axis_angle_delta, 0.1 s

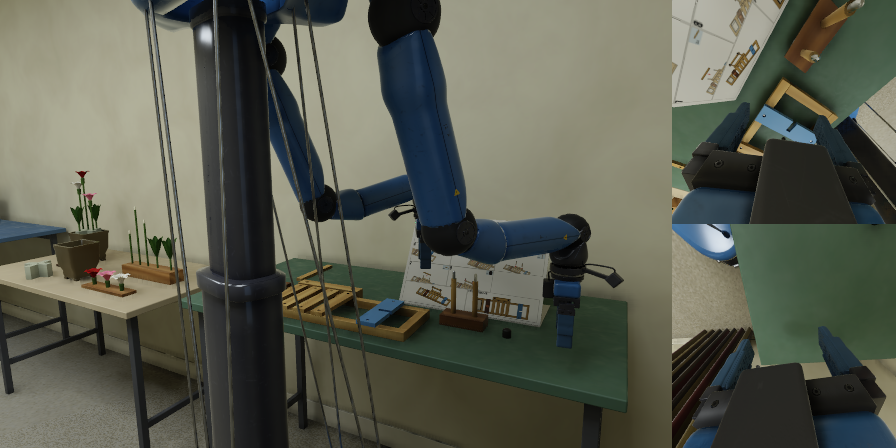R 480 -319 892, 0 0 -100, 90 43 0, 94. L 509 90 977, 0 1 -100, -74 -68 -1, 94. Base. Camera -507 -740 1306, 63 76 -17, 77 -64 -2

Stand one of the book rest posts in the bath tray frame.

right position: 0.0 0.0 0.0
left position: 2.3 -4.8 0.5; rotation: -0.08 0.05 -1.00 5.5
base: 0.0 0.0 0.0
